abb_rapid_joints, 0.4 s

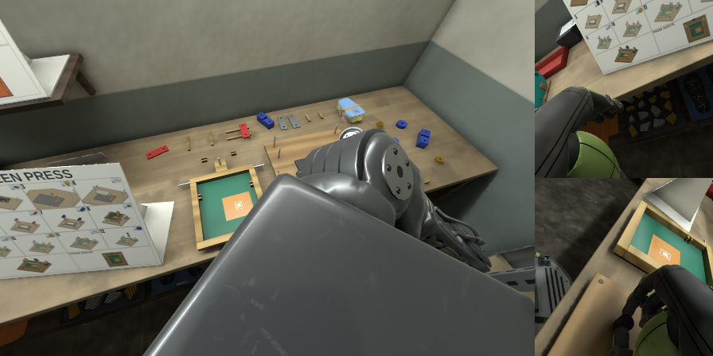R joints -51 15 56 128 89 -95 -71, 100 -354 828, -8 14 -99, 65 76 6, 6, tips 18 32 106, 18 61 108, 7 45 63, -10 43 56, -22 41 51. L joints -15 52 36 132 74 -89 -5, 329 358 969, 0 -1 -100, -91 42 0, 96, tips 15 12 123, 21 -106 124, 4 -106 125, -13 -107 122, -28 -104 102. Torso joints 427. Base. Head -57 57. Camera 56 -58 1382, 29 -45 -84, -84 -54 0
T_ROB_R: MoveAbsJ [-51.4,14.9,56.1,127.9,89.2,-94.8,-71.2], vmax, fine, tool0;
T_ROB_R: g_MoveTo 5.6;
T_ROB_R: Set_thumb [17.6,32.2,106.2];
T_ROB_R: Set_index [18.0,60.5,108.0];
T_ROB_R: Set_middle [6.6,45.0,63.0];
T_ROB_R: Set_ring [-9.9,43.1,55.7];
T_ROB_R: Set_little [-21.6,41.4,50.8];
T_ROB_L: MoveAbsJ [-15.2,52.0,36.2,132.4,74.0,-88.5,-4.7], vmax, fine, tool0;
T_ROB_L: g_MoveTo 96.0;
T_ROB_L: Set_thumb [15.0,12.0,123.1];
T_ROB_L: Set_index [21.1,-105.7,124.2];
T_ROB_L: Set_middle [4.0,-106.2,125.3];
T_ROB_L: Set_ring [-12.6,-106.9,121.5];
T_ROB_L: Set_little [-28.2,-104.4,102.2];
Set_torso [426.8];
Set_base [0.0,0.0,0.0];
Set_head [-57.2,57.4];

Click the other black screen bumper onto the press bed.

T_ROB_R: MoveAbsJ [-51.2,14.6,55.3,127.2,88.5,-94.4,-71.9], vmax, fine, tool0;
T_ROB_R: g_MoveTo 0.0;
T_ROB_R: Set_thumb [17.6,36.8,103.8];
T_ROB_R: Set_index [19.2,53.5,104.6];
T_ROB_R: Set_middle [6.6,45.1,63.0];
T_ROB_R: Set_ring [-10.1,43.4,55.5];
T_ROB_R: Set_little [-20.9,40.6,51.5];
Set_head [-57.2,57.3];
